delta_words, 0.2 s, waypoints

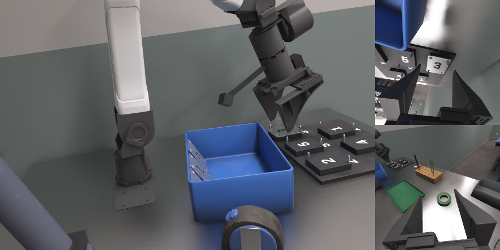R 232 159 -92, 58 28 77, 81 -9 -57, 75. L 171 247 634, 37 93 7, -20 1 98, 75. Camera 293, -4 34 94, 99 12 0

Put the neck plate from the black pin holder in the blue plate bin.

L right 2 down 13 tipaway 0
